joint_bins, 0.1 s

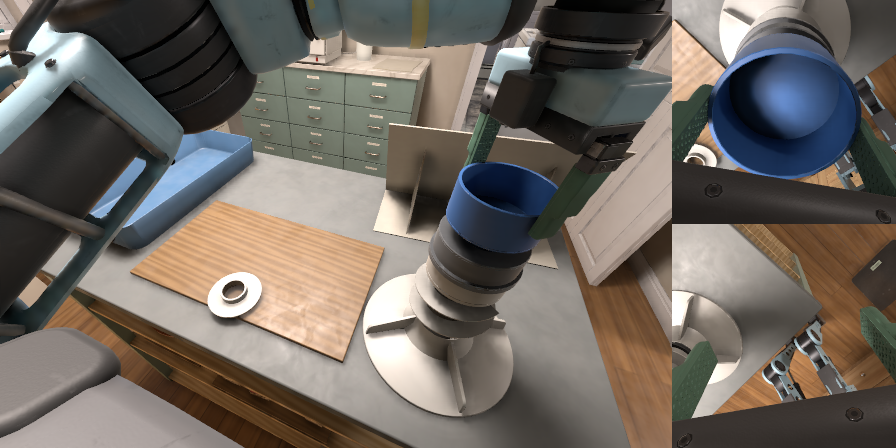R joints 154 61 -95 106 -66 109 -97, 439 -332 308, 0 0 -100, -57 -82 0, 110. L joints 145 1 -86 70 113 -103 18, 488 -43 315, 0 1 -100, -81 -59 0, 99. Torso joints 371. Base. Head 23 42. Camera 204 32 480, 69 28 -67, 38 -92 0

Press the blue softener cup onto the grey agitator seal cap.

128 128 128 128 128 128 128 255 127 128 128 129 128 129 129 208 128 128 128 128 128 128
